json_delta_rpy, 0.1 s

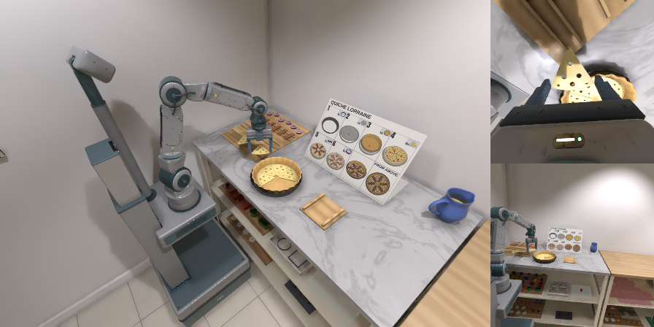R 452 -130 83, -8 -8 -99, 79 -61 -1, 87. Base. Camera -109 -882 820, 40 64 -65, 80 -60 -10

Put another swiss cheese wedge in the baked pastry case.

{"arm": {"position": {"x": -10.1, "y": -21.5, "z": -0.6}, "rotation": {"roll": -0.4, "pitch": 0.3, "yaw": -3.2}, "grip": 0.76}}
